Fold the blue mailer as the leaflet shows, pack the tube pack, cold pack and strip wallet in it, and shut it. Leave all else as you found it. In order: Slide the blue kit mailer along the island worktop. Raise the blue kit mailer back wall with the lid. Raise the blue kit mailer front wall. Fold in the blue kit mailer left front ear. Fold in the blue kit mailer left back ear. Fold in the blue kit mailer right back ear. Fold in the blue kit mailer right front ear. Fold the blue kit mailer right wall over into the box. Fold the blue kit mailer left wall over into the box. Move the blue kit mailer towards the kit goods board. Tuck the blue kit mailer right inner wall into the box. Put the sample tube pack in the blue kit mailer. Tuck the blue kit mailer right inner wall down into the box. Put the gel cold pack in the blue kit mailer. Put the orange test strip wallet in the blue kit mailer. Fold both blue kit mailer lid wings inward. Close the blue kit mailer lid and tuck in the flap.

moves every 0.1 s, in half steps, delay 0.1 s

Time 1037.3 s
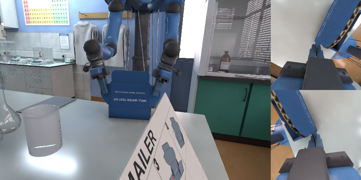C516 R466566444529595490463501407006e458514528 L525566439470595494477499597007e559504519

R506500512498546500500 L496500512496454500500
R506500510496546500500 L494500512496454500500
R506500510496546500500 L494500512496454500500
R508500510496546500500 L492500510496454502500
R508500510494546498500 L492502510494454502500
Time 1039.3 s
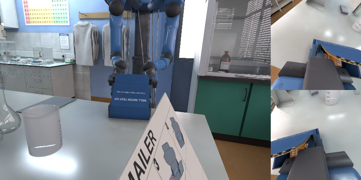C516 R473573457490556418401504515006e464530582 L521573453495554416400497504007e565528568

R498518510470500503500 L502522510468502501500
R498516508476500503500 L502518508476502501500
R500512506480500503500 L502514504482500501500
R500510504482500501500 L502512504484500501500
R502508502486500500500 L500510504488500500500
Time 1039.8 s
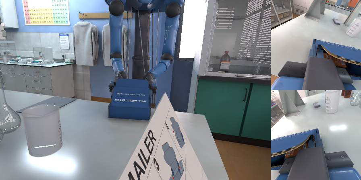C516 R473577459489533406401503513007e462529587 L521577455493532405400497506007e566529572

R502504502490500500500
R500500500498500500500 L502498498506500500500
R498492498508500502500 L502492496516502497500
R498490496514500502500 L500488496524502495500
R496488494518500501500 L500490494526502495500
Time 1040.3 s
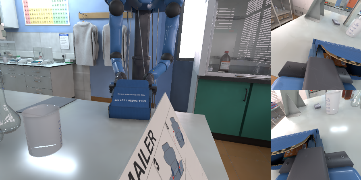C516 R473577459490534406401503512006e463529587 L521576455493534406400498507007e567529572

R494488494518498503500 L500490494526504495500
R496488494520496503500 L500490494524504495500
R496488494520496503500 L500490494522504495500
R496488494520496503500 L500488494520504495500
R496488494522496503520 L500490496518504495520
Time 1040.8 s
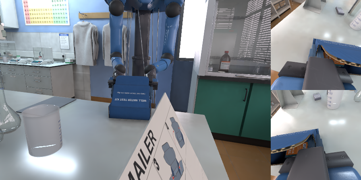C516 R473574458492551415400499508006e463529586 L521573453492553416401501511007e566529571

R500490494516496501500 L500494498510502498500
L500496498502500500500
hold
hold
hold
